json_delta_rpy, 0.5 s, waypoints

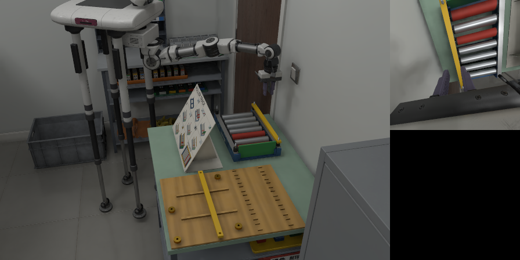R 926 -84 261, 0 -1 -100, -86 -51 0, 27. Base. Camera 1167 -1866 1169, -29 79 -54, 94 33 -2

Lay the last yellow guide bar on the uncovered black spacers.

{"arm": {"position": {"x": 0.1, "y": -0.2, "z": -0.3}}, "base": {"forward": -9.9, "left": -13.5, "turn_left": -0.3}}
